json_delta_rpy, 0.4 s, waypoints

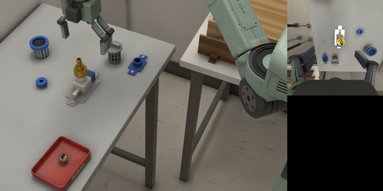R 692 122 1042, 0 0 -100, 99 11 0, 110. Camera 107 800 1820, 34 -57 -75, -86 -52 0

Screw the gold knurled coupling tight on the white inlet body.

{"arm": {"position": {"x": -52.5, "y": -14.4, "z": 16.3}, "rotation": {"roll": -0.1, "pitch": 0.2, "yaw": 0.1}}}
